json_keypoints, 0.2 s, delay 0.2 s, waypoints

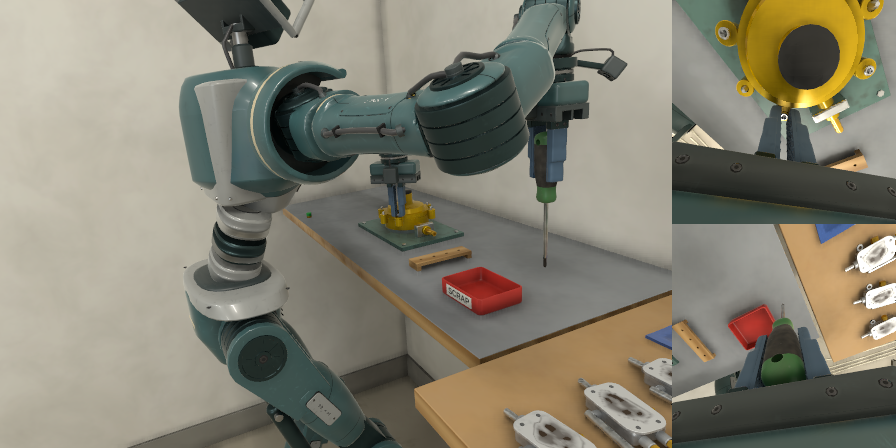R 319 -417 229, -2 -1 -100, -32 -95 2, 32. L 364 38 73, -1 -1 -100, 63 -78 0, 8. Base. Camera -234 -866 380, 41 87 -29, 88 -45 -11
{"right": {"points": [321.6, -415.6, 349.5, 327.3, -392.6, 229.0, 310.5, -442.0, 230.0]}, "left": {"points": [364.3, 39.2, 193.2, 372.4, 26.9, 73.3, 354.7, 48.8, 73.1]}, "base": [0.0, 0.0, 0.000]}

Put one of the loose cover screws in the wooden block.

{"right": {"points": [321.7, -415.1, 350.0, 322.3, -407.4, 229.8, 315.9, -426.3, 230.2]}, "left": {"points": [363.5, 38.7, 197.2, 370.0, 30.0, 77.3, 357.2, 45.8, 77.2]}, "base": [-0.1, 0.0, 0.000]}
